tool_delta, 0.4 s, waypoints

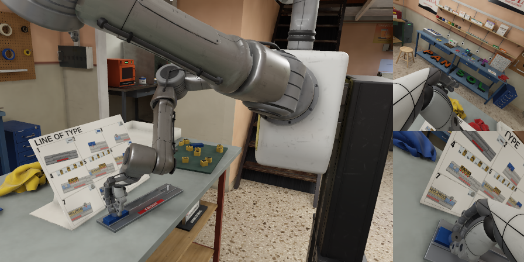R -234 500 798, 1 100 0, -72 1 70, 16, tips 16 35 134, 25 68 135, 6 66 135, -11 46 60. L -270 -46 823, -18 57 80, 95 -11 29, 104, tips 9 10 133, 25 -112 135, 6 -113 135, -11 -113 131. Base. Camera 542, 1 27 96, 100 -4 0

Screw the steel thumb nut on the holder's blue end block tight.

R501501500500500500504t500498499i500503500m500502500r500500500 L500500500 B500500500
